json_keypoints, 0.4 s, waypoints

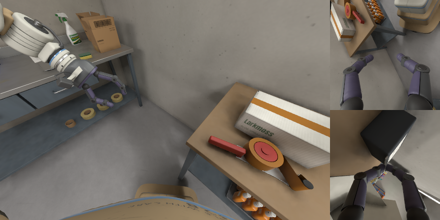R 243 -929 83, -18 -92 -35, 41 -40 82, 0, tips 0 -6 145, 0 7 146. L 382 198 192, 0 -63 -78, -30 74 -60, 55, tips 0 36 146, 0 -36 146. Base. Head 4 48. Camera 104 4 454, 66 5 -75, 7 -100 0
{"right": {"points": [265.4, -818.7, 125.5, 239.1, -924.9, 75.1, 247.3, -932.8, 91.6], "thumb": [0.0, -6.1, 144.9], "index": [0.0, 7.5, 146.2]}, "left": {"points": [382.3, 272.7, 285.6, 371.0, 225.7, 169.5, 393.5, 169.6, 214.4], "thumb": [0.0, 36.3, 146.2], "index": [0.0, -35.6, 146.5]}, "base": [0.0, 0.0, 0.000], "head": [0.070, 0.839]}

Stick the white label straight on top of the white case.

{"right": {"points": [271.5, -815.5, 170.7, 244.9, -921.5, 120.0, 253.2, -929.5, 136.4], "thumb": [0.0, -0.2, 142.6], "index": [0.0, -4.2, 141.3]}, "left": {"points": [382.0, 273.3, 285.6, 370.7, 226.4, 169.4, 393.3, 170.0, 214.6], "thumb": [0.0, 36.6, 145.9], "index": [0.0, -36.2, 146.4]}}
